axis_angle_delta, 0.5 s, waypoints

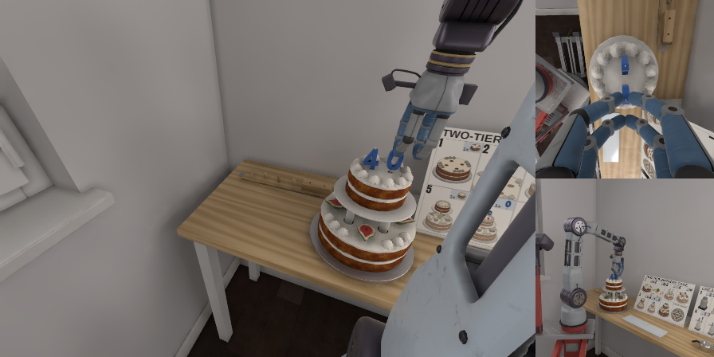R 578 -291 287, 5 1 -100, 67 -74 3, 5, tips 19 -9 147, 18 13 146, -18 6 146, -18 -6 145. Base. Head -26 34. Camera 323 152 507, 74 -36 -57, -43 -90 0

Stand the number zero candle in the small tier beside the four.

position: 0.0 0.0 -0.6; rotation: -0.07 0.01 -1.00 0.5; gripper: 0.0; thumb: 0.0 0.1 0.0; index: 0.0 -0.1 0.0; middle: 0.0 -0.1 0.0; ring: 0.0 0.1 0.0
